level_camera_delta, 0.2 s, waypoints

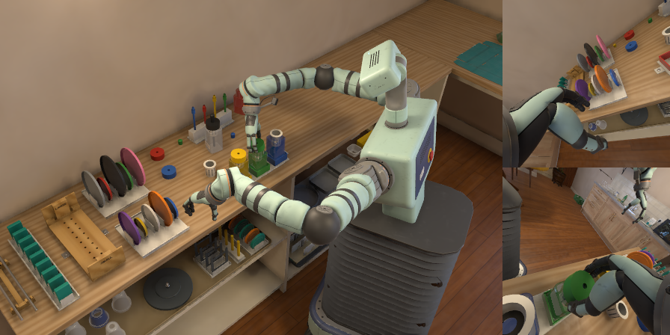R 20 1233 1455, 19 98 0, -30 6 -95, 48, tips 13 9 104, 21 70 105, 5 70 105. L -143 1160 1050, 0 100 0, 94 0 -34, 60, tips 13 -3 104, 20 -75 105, 6 -76 105. Base. Camera 1361, 0 68 73, 100 0 0

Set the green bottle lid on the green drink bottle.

R504502500499500507485t501517498i499491499m500492498 L500500500500500500501t500500500i500500500m500499500 B500500500
